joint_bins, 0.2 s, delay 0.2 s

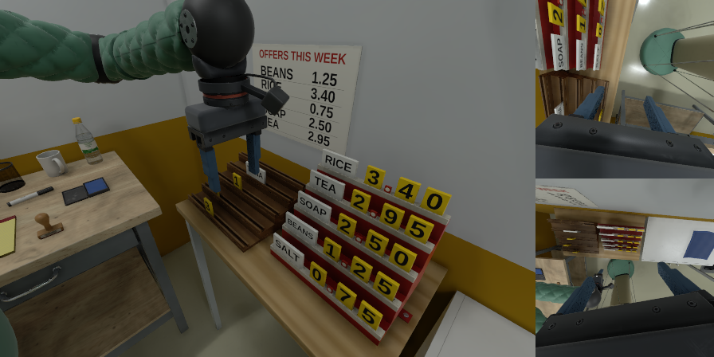R joints 136 48 -108 108 -57 98 -123, 654 -230 678, 0 0 -100, 0 -100 0, 110. L joints 77 28 -85 135 80 -97 -2, 464 -27 269, 0 0 -100, -95 30 0, 70. Torso joints 890. Camera 199 -256 474, 72 45 -53, 51 -86 -3

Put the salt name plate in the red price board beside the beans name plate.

done
